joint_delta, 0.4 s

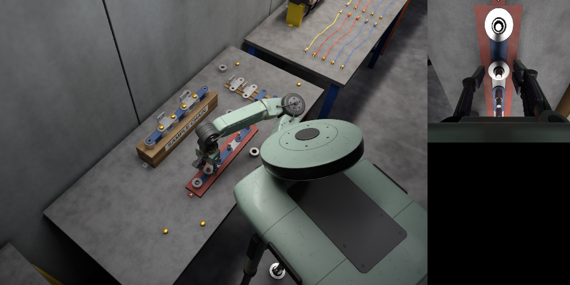R joints 59 103 -66 141 -64 95 -21, 493 73 55, 0 0 -100, 96 29 0, 56. Torso joints 596. Base. Camera -113 471 1259, 47 -33 -81, -58 -82 0

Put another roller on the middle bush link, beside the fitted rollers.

R603507595480578556410507 B500500500
